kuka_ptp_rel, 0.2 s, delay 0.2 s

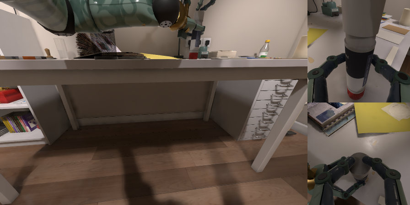R joints 110 -19 -32 38 69 -75 62, 554 209 906, 20 80 -57, 97 -24 0, 8, tips 0 -10 97, 0 9 97. L joints 107 71 -87 124 -164 47 -12, 551 213 834, 98 -12 -15, -12 -99 0, 26, tips 0 18 96, 0 -18 96. Torso joints 87. Head 39 23. Camera 119 59 753, 72 58 -39, 63 -78 0

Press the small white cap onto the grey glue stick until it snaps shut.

R: PTP_REL {A1 -0.35, A2 0.04, A3 -0.08, A4 0.26, A5 -0.11, A6 0.10, A7 0.00}
R: GRIP(8.3)
L: GRIP(10.9)
